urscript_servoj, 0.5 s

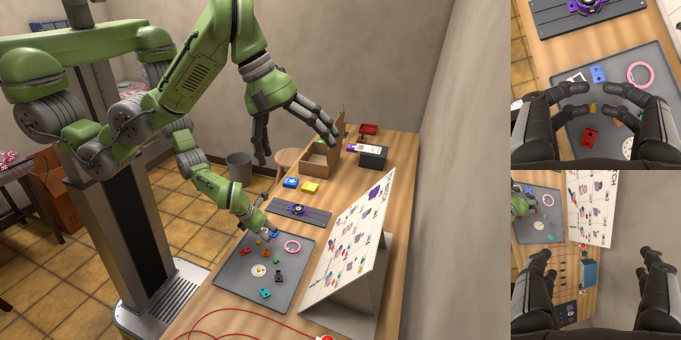R joints -9 56 61 18 127 142 129, 694 -94 486, 41 11 -90, 90 8 42, 126, tips 18 -74 147, 18 74 147, -18 74 147, -18 -74 147. L joints -31 15 20 71 22 -138 -126, 531 71 49, 17 46 -87, 94 -35 0, 16, tips 18 16 131, 18 -16 131, -18 -16 130, -18 16 131. Torso joints 720. Base. Camera 866 -565 748, -41 74 -53, 89 46 -5
servoj([-0.1486, 0.9832, 1.0693, 0.3131, 2.2200, 2.4866, 2.2439]) # right
rq_move(0) # right
set_thumb([0.018, -0.074, 0.147]) # right
set_index([0.018, 0.074, 0.147]) # right
set_middle([-0.018, 0.074, 0.147]) # right
set_ring([-0.018, -0.074, 0.147]) # right
servoj([-0.5374, 0.2572, 0.3410, 1.2367, 0.3876, -2.4148, -2.1914]) # left
rq_move(222) # left
set_thumb([0.018, 0.016, 0.131]) # left
set_index([0.018, -0.016, 0.131]) # left
set_middle([-0.018, -0.016, 0.130]) # left
set_ring([-0.018, 0.016, 0.131]) # left
set_torso([0.720])
set_base([0.000, 0.000, 0.0000])

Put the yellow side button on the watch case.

servoj([-0.1487, 0.9831, 1.0678, 0.3145, 2.2209, 2.4850, 2.2451]) # right
servoj([-0.5697, 0.1890, 0.3138, 1.3289, 0.2860, -2.2791, -2.4234]) # left
set_thumb([0.018, 0.017, 0.131]) # left
set_index([0.018, -0.017, 0.131]) # left
set_base([0.000, 0.000, 0.0002])
